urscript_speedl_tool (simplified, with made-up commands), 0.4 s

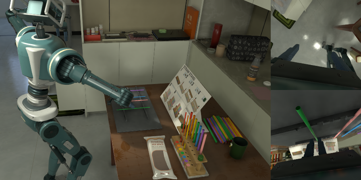R 24 962 1377, 74 65 15, -19 0 98, 14. L -518 670 1821, 0 100 0, 66 0 -75, 110. Base. Camera 1766, 2 52 85, 100 -4 0

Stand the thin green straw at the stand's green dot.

right: speedl(in_tool([0.029, -0.001, 0.026, 0.00, 0.00, 0.00]), a=5)
right: rq_move(223)
left: speedl(in_tool([0.000, 0.000, 0.000, 0.00, 0.00, 0.00]), a=5)
left: rq_move(0)
set_base([0.000, 0.000, 0.000])
